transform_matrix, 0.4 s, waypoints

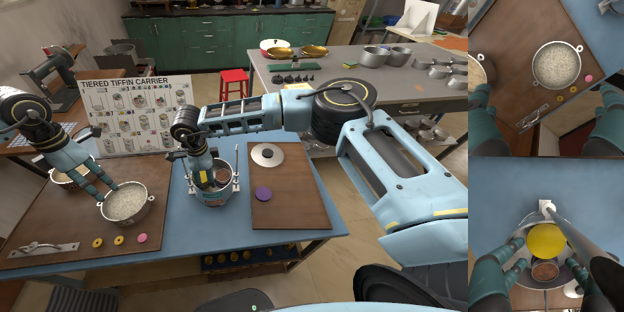R 487 -23 104, 7 -10 -99, 99 -14 8, 62, tips 19 -39 131, 19 39 131, -19 39 131, -19 -39 131. L 497 282 176, 0 0 -100, -74 -67 0, 112, tips 19 82 121, 19 -84 120, -19 -84 120, -19 84 120. Base. Head -15 48. Camera 130 -19 582, 64 -17 -75, -26 -97 0
right matrix: 0.146 0.987 0.068 0.487 0.985 -0.140 -0.097 -0.023 -0.086 0.081 -0.993 0.104; gripper: 0.062; thumb: 0.019 -0.039 0.131; index: 0.019 0.039 0.131; middle: -0.019 0.039 0.131; ring: -0.019 -0.039 0.131
left matrix: 0.667 -0.745 -0.004 0.497 -0.745 -0.667 0.000 0.282 -0.003 0.002 -1.000 0.176; gripper: 0.112; thumb: 0.019 0.082 0.121; index: 0.019 -0.084 0.120; middle: -0.019 -0.084 0.120; ring: -0.019 0.084 0.120
base: 0.000 0.000 0.000
head: -0.258 0.839

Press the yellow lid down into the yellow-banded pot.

right matrix: 0.146 0.987 0.068 0.487 0.986 -0.140 -0.096 -0.023 -0.085 0.081 -0.993 0.104; gripper: 0.038; thumb: 0.019 -0.030 0.131; index: 0.019 0.029 0.131; middle: -0.019 0.029 0.131; ring: -0.019 -0.029 0.131
left matrix: 0.667 -0.745 -0.004 0.497 -0.745 -0.667 0.001 0.282 -0.003 0.002 -1.000 0.175; thumb: 0.019 0.084 0.119
